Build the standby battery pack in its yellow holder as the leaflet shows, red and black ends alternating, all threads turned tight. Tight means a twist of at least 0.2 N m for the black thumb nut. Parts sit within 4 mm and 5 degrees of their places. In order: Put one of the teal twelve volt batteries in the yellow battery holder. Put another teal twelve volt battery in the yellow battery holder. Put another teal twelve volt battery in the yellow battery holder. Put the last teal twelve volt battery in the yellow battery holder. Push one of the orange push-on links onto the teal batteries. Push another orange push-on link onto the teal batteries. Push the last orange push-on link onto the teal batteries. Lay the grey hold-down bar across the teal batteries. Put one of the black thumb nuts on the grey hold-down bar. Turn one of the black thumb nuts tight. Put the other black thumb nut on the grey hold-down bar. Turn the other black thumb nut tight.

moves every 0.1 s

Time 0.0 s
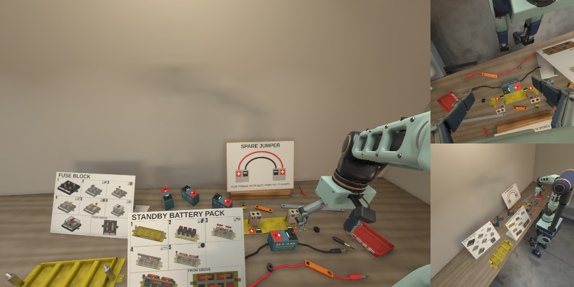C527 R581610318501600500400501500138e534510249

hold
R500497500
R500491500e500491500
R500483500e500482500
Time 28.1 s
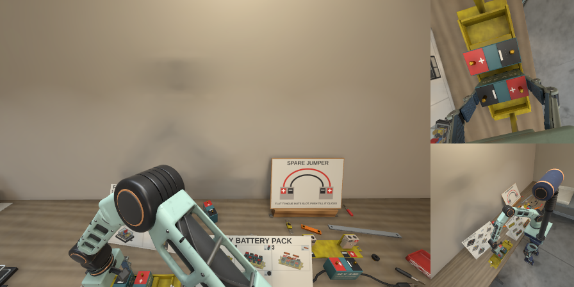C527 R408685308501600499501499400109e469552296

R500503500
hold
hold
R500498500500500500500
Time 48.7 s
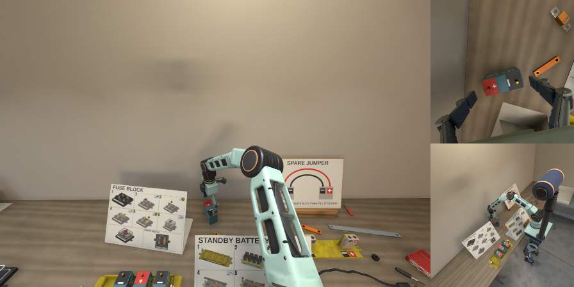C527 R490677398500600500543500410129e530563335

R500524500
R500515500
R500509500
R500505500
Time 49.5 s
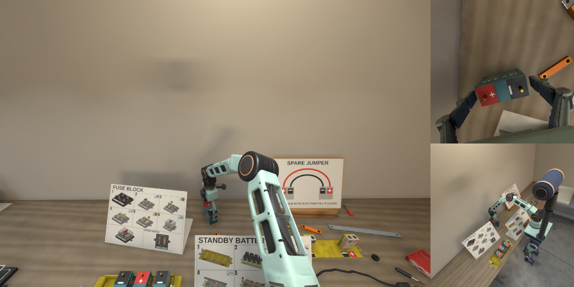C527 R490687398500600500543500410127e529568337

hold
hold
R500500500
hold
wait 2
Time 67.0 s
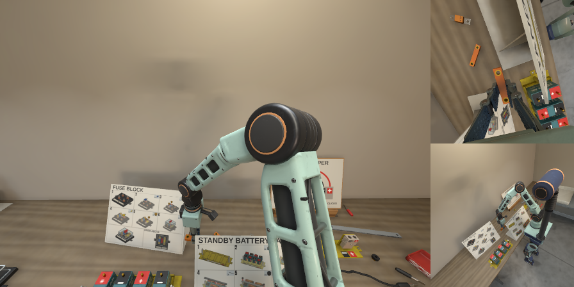C527 R477658342500600499490499400019e523526303

R453503473500497501500
R454503472501497501500
R455504471501497500500e475507501
R455504471500497500500e474509502
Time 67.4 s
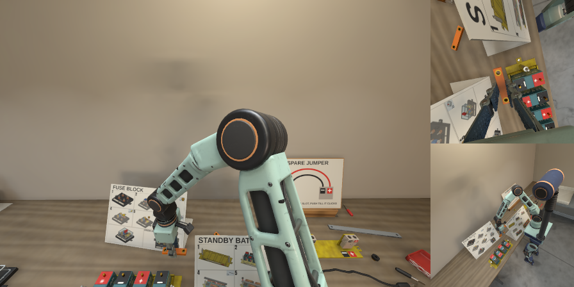C526 R454660329500600500495500400019e511528303

R456506472500497501500
R463513476500497501500
R473520482500497501500
R484519490
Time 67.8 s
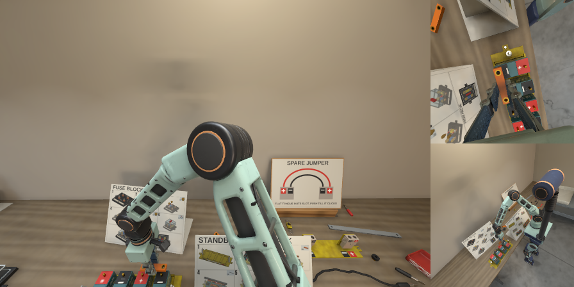C527 R438666318500600500500500400019e499533304

R493514495
R497508498
R499504499
hold
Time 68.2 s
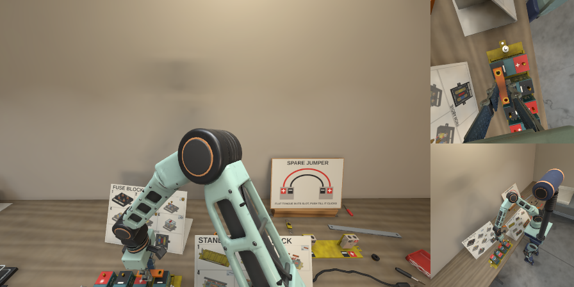C527 R436670317500600500500500400019e496536305

R500500500
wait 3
R500501501
R500503502
R499504503
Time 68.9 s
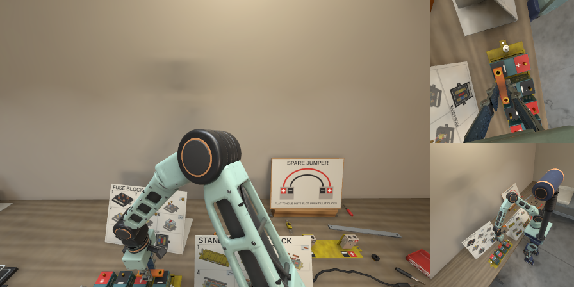C527 R436671317500600500500500400019e495536305

R499504503
R500504502
R500505502
R500505501
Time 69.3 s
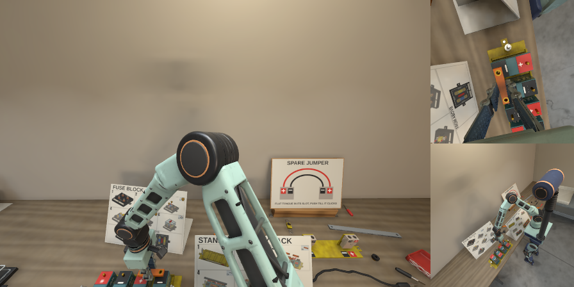C527 R436673318500600500500500400019e494538306

R500505500
R501505500
R500505500
R500505500
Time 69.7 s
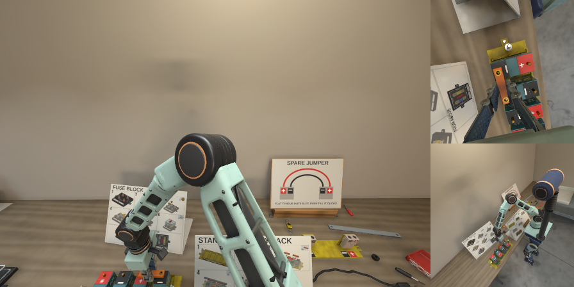C527 R436675318500600500500500400019e493539307

R500505500
R500505500
R500505500
R500506500
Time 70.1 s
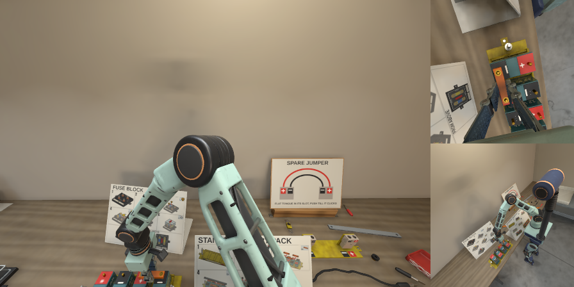C526 R435677318500600500500500400019e492540307

R500500500
hold
hold
hold
hold
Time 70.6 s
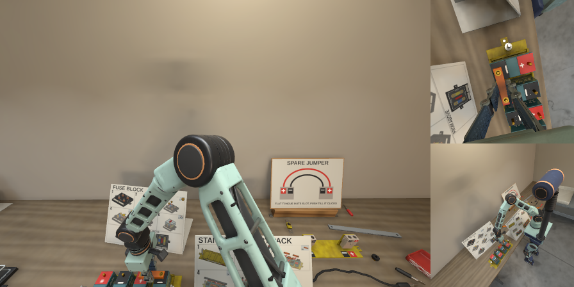C527 R436676318500600500500500400019e492540307

hold
R500500500500500500521
hold
hold
hold
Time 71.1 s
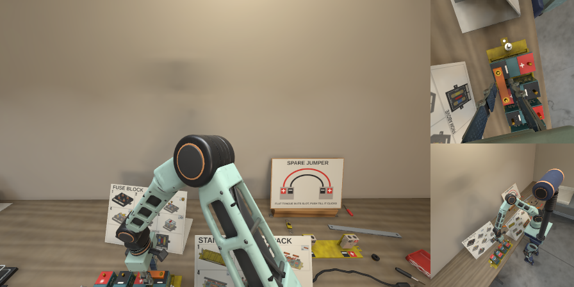C527 R436676318500600500500500400038e492540307

hold
hold
R501499500
R503489500
R506475500
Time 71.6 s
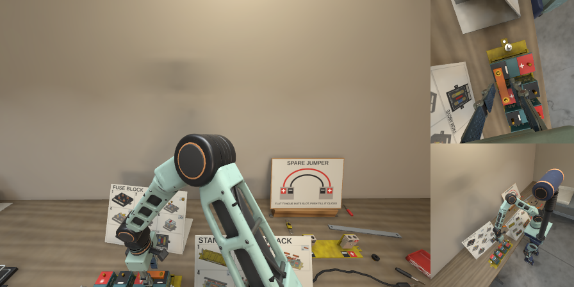C527 R436675318500600500500500400040e494538306

R509461501499501500500
R512452500498502499500
R513447500
R513448500499501500500
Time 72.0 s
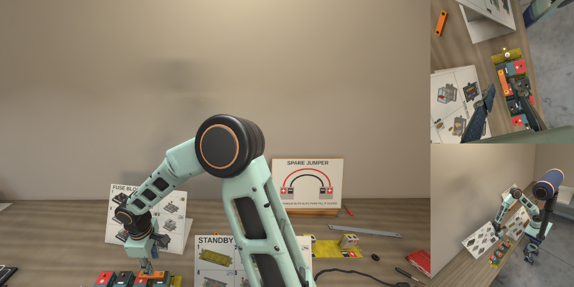C527 R441654318500600499498499400040e505527299

R515449502498502500500
R520451503498502499504
R529457507499503499500
R538466510499503499500
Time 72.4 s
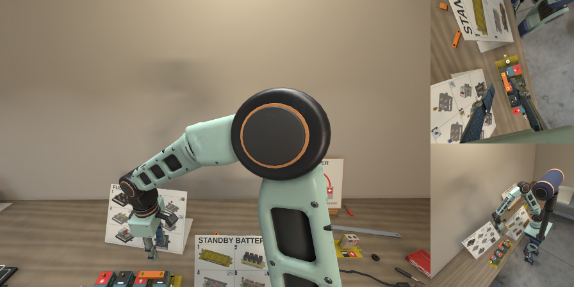C527 R451633320499600498495498400044e518518286

R544475512499503499500
R548483515500504499500
R551486516500504499500
R551486516500504499500
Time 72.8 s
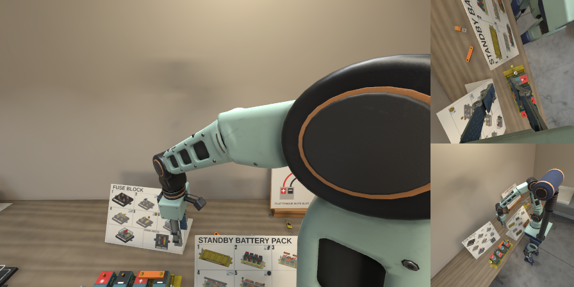C527 R468625325499600498490498400044e526512272

R551486516500504499500
R551487515501504499500
R551487516501504499500
R551486516500504499500
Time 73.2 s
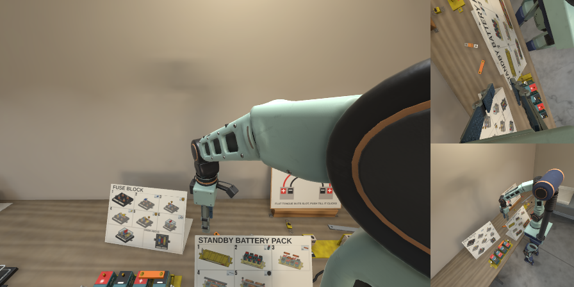C527 R491619332499600499484499401044e528511261

R550487515500504499500
R551488515501504499500
R552490513501504499500
R553492510501504499500
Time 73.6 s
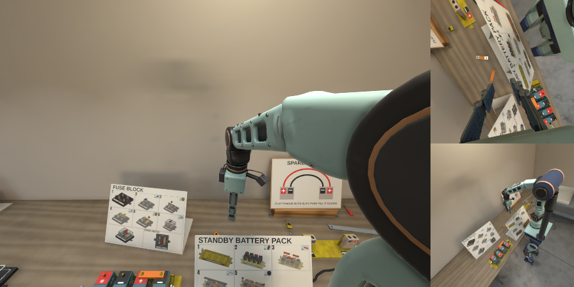C527 R517612339499600500478500403044e529510258

R554495507501503499500
R555497504500503499500
R555500501500503499500
R554503498500503499500
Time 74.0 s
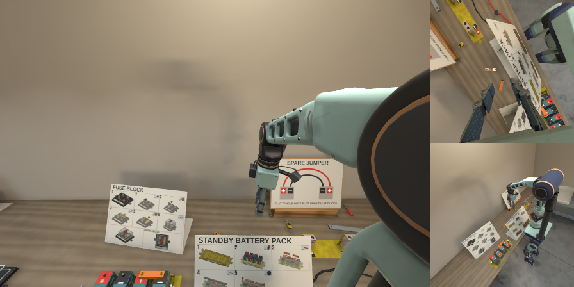C527 R538611341499600500473500404044e531510259

R553506494500502499500
R553509492501502499500
R553512490500502499500
R551513487500502499500
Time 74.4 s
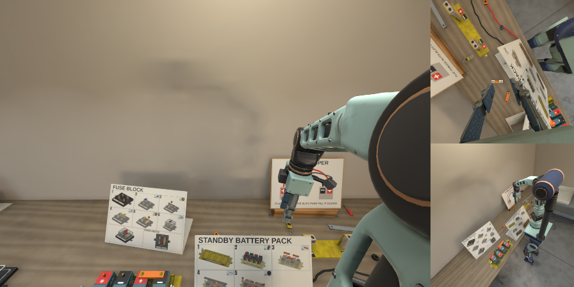C527 R565615337499600500470500405044e535511262

R550514486
R550515484500501499500
R551515485500502499500
R550516486500502499500
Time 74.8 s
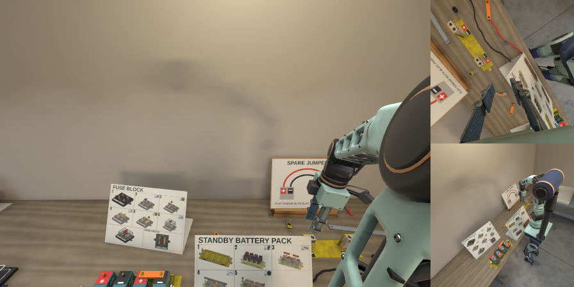C527 R584620332499600500468500405044e541512266

R549517485500502499500e524505511
R549518484500503499500
R550519484501503499500
R548519486501503499500
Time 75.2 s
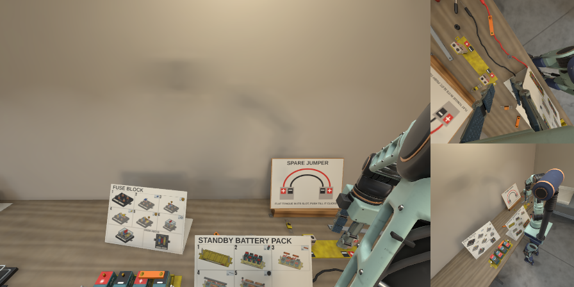C527 R609629324499600501464500407044e553515272

R548519485501504499500
R549520484501504499500
R549521484501504499500
R547522485501504500500
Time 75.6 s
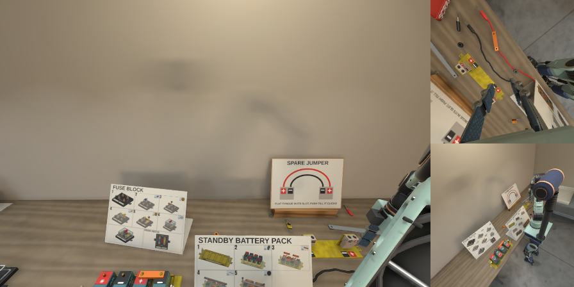C527 R628637317499600502460501409044e567521276

R546524485501504499500
R545527485501503499500
R540533486500503499500
R533539488500503499500
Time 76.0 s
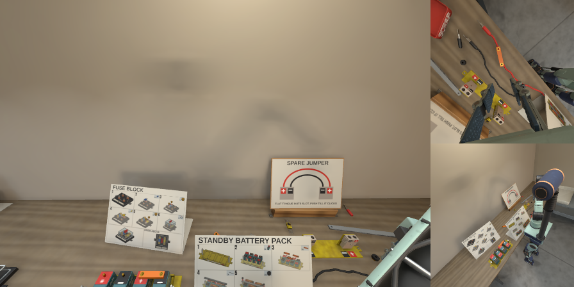C527 R650651310499600502454502411044e583531279

R525546490500503499500
R519550491499503499500
R513547493499502499500
R510541495499501499500
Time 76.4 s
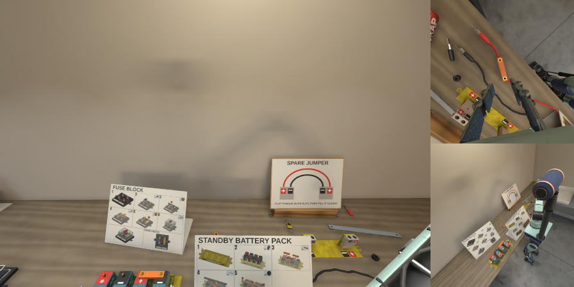C527 R659672305499600501451500413044e596545281

R507530496499501499500
R505520498
R503510499
R501505500
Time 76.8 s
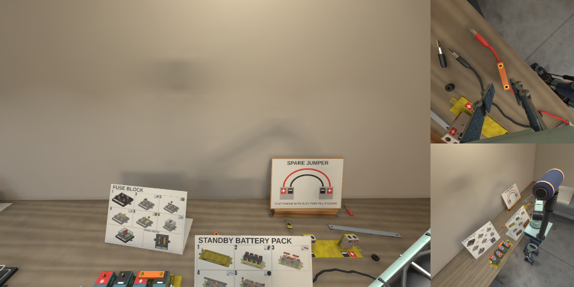C527 R661681304499600500450500413044e601551282

R500502500
hold
hold
hold
hold
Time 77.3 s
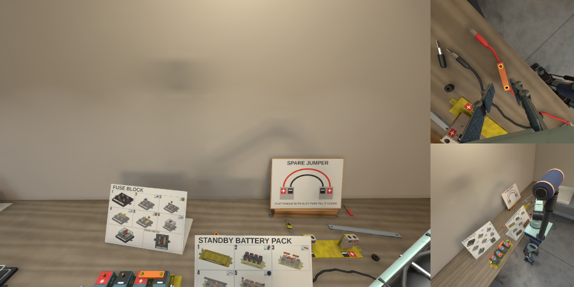C527 R661682304500600500450500413044e601551282

R500511497
R500523494
R501527495
R501524497500500499500
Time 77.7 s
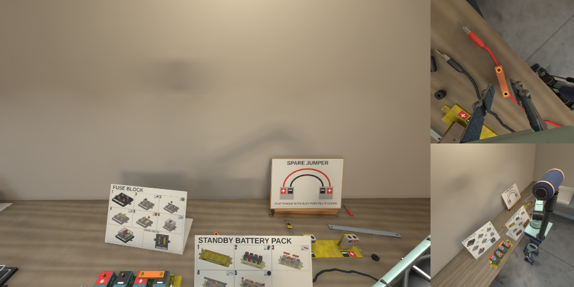C527 R662691302500600500450500413044e604556282

R500519499
R500512500
R500508500
R500504500
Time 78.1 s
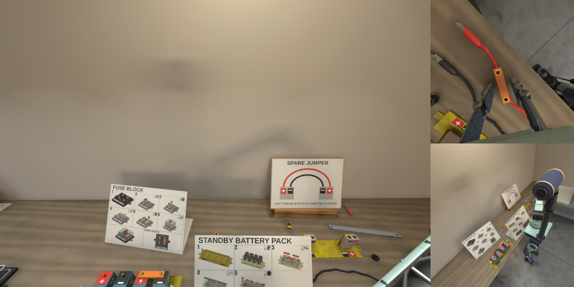C527 R662697302500600500450500413044e606560283

R500502500
hold
R500500500500500500465
hold
hold
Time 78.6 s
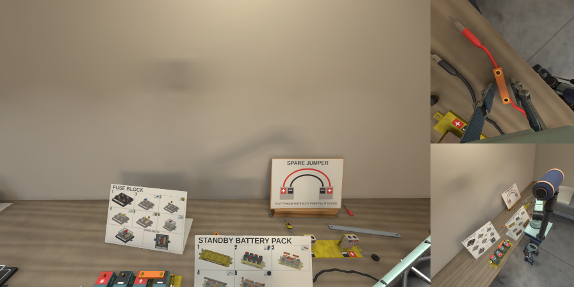C527 R662697302500600500450500413038e606560283

hold
hold
hold
hold
hold
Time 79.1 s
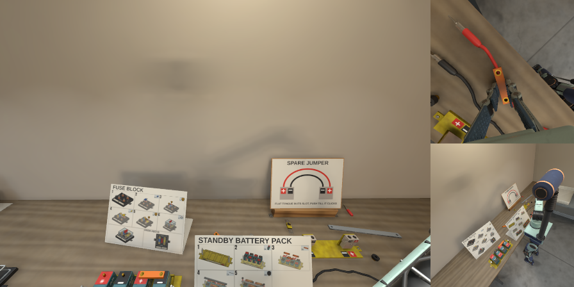C527 R662697302500600500450500413019e606560283

R496487499
R492473498
R488459498
R484453499500499501500
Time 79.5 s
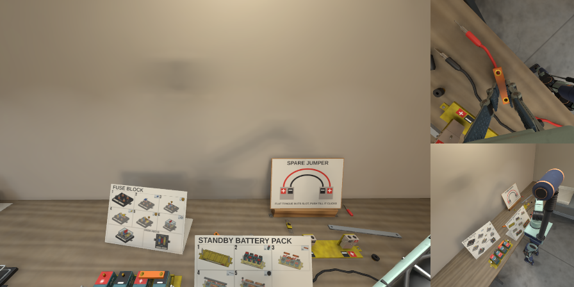C527 R658686301501600500450501413019e601551281

R480451502
R475453506499498501500e468465500
R468464516499498501500
R462476525499498501500
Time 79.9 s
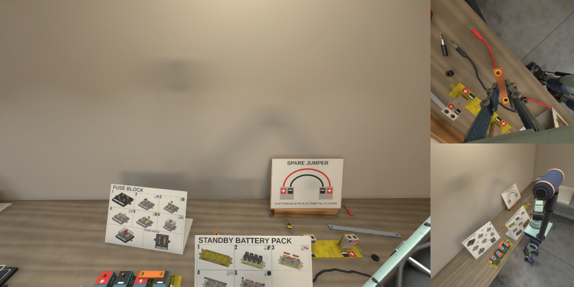C527 R648667305501600500452501412019e588536280

R458489531500497501500
R458497534500497501500
R458500536500497501500
R458500535500497500500
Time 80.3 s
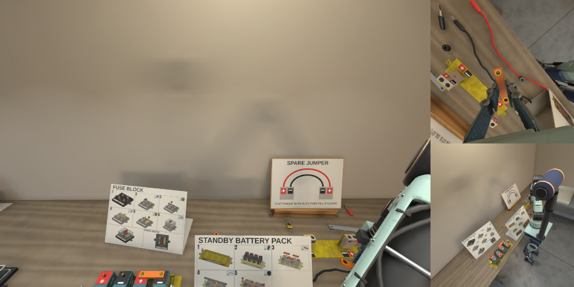C527 R631664317500600500456500410019e577530286

R457500534500497500500
R456500534500497501500
R456500533501497501500
R456500530501497500500
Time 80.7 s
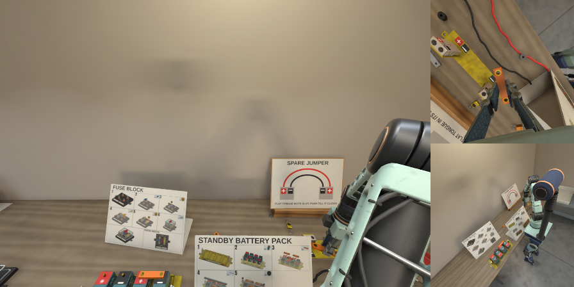C527 R612664333500600500460500408019e568528292

R454500528500497500500
R452500527500498501500
R451500524500498501500
R451500522500497501500
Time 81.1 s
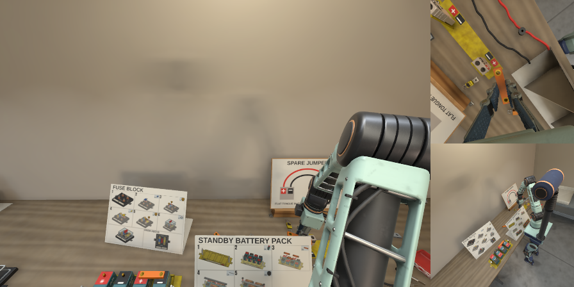C527 R589664346500600500464500407019e559527297

R450500520500497500500
R449500518500497500500e474498509
R448500515501497501500
R448499513500497501500
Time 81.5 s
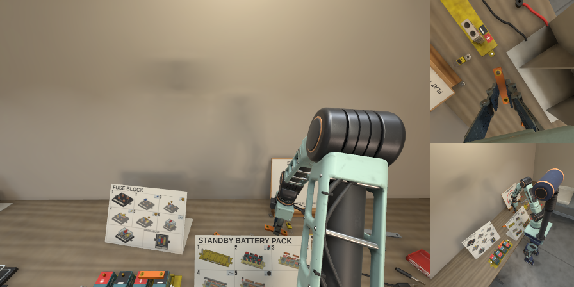C527 R569664354500600500468501405019e548526301

R448499510500497500500
R446500509500497500500
R446500507500497501500
R447500506500498501500
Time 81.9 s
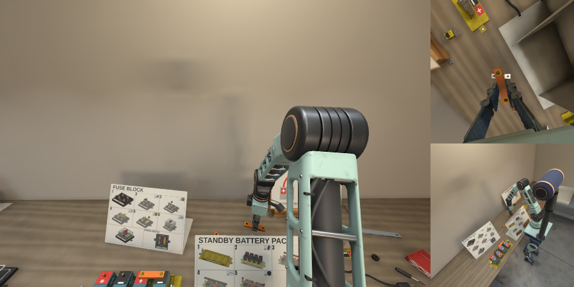C527 R542664359500600500472501404019e538525303

R447500504500498501500
R445500502500497500500
R445499499500497500500
R447499496500497501500
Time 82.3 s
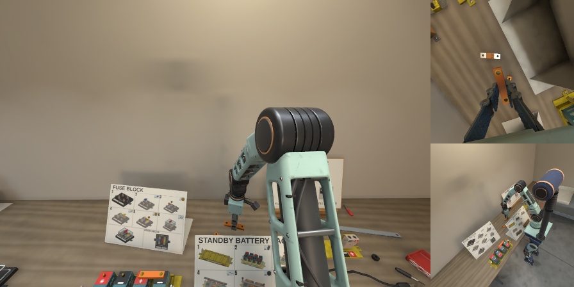C527 R518664360501600500476501403019e527526303

R447499493500497501500
R446499490500497501500
R448499486500497500500e474501494
R449498483500497500500e473501493
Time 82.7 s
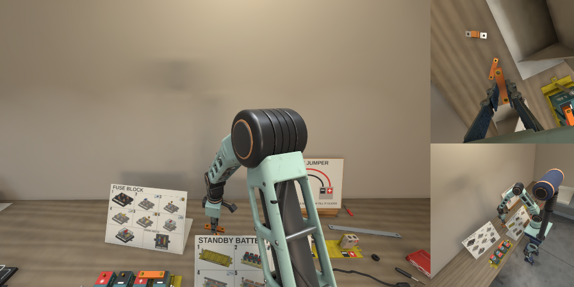C527 R495663355500600500480500402019e516526302

R449498480500497501500
R451498477499497501500
R452498474499496500500
R453498471500496500500
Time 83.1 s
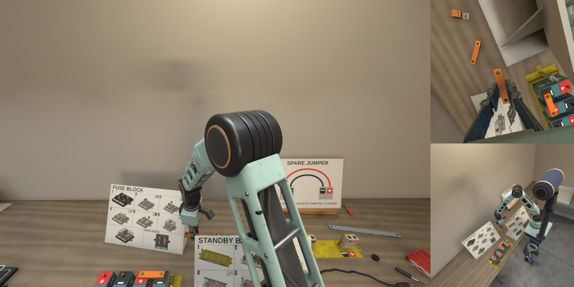C527 R472663345500600500486500401019e506526298

R455498469500497501500
R457497468500497501500
R459497467499497500500
R458497465499497500500
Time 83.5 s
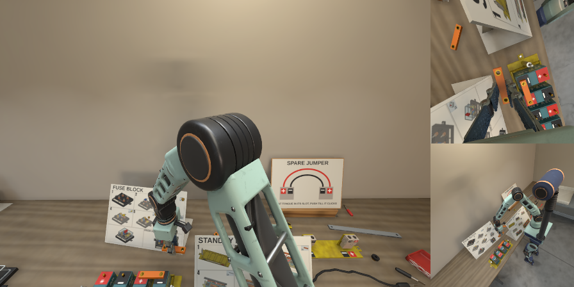C527 R453662331500600500490500400019e498526292

R458498464500497501500
R459498464500497501500
R459497464500497500500
R458497464499497500500
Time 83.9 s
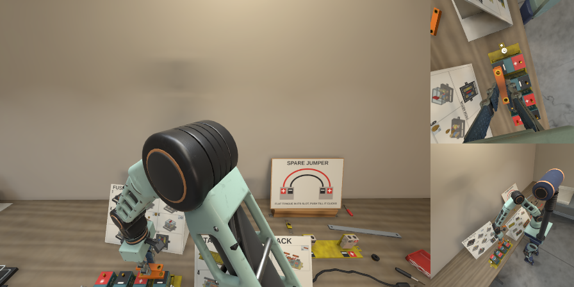C527 R434660315500600500495500400019e489528286

R459498465499497501500
R462502466500497501500
R471513470500497501500
R483523477500497500500
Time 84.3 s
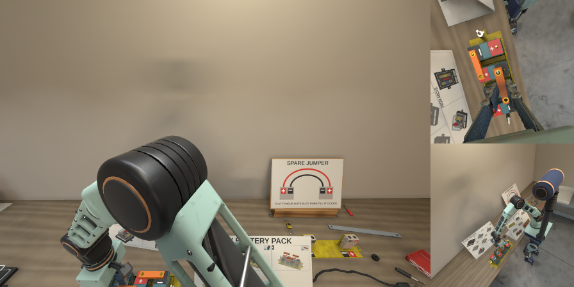C526 R418662301500600500499500400019e480532281

R494523487
R500515495
R502508499500500501500
R502505500
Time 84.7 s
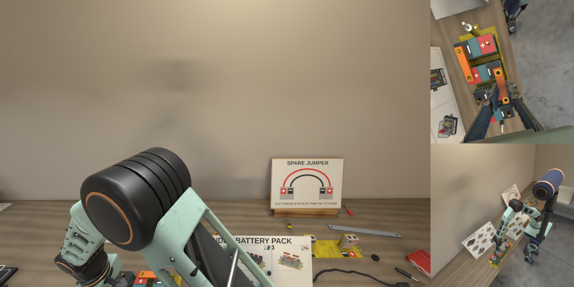C527 R417670297500600500501500400019e475535281

hold
hold
hold
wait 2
R500501501
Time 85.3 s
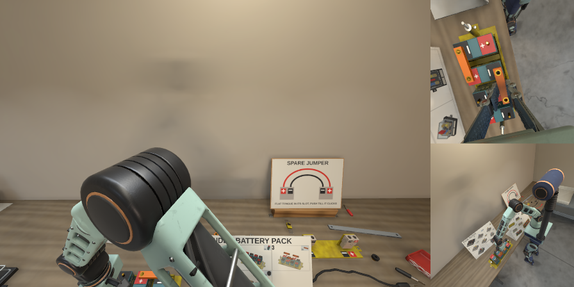C527 R417670297500600500501500400019e475536281

R500502502
R500503504
R500503504
R500504503
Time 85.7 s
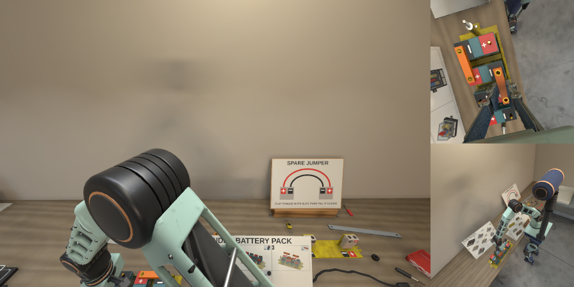C527 R417672299500600500501500400019e475536282

R500504501e496503497
R500504501
R500504500
R500505500
